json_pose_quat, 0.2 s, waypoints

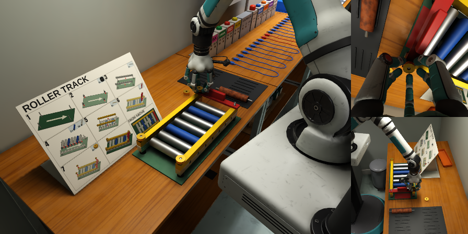R 584 -159 94, 0 0 -100, 29 96 0, 36, tips 0 -26 147, 25 -5 146, 15 21 147, -15 21 147, -25 -8 146. Base. Camera -41 501 662, 60 -50 -63, -65 -76 -1
{"arm": {"position": [0.584, -0.159, 0.094], "rotation": [0.002, -0.146, -0.989, 0.000], "gripper": 0.036, "thumb": [0.000, -0.026, 0.147], "index": [0.025, -0.005, 0.146], "middle": [0.015, 0.021, 0.147], "ring": [-0.015, 0.021, 0.147], "little": [-0.025, -0.008, 0.146]}, "base": [0.000, 0.000, 0.000]}

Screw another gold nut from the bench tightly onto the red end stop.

{"arm": {"position": [0.585, -0.159, 0.093], "rotation": [0.002, 0.089, -0.996, 0.001], "gripper": 0.035, "thumb": [0.000, -0.026, 0.146], "index": [0.025, -0.008, 0.146], "ring": [-0.015, 0.021, 0.146], "little": [-0.024, -0.008, 0.146]}}
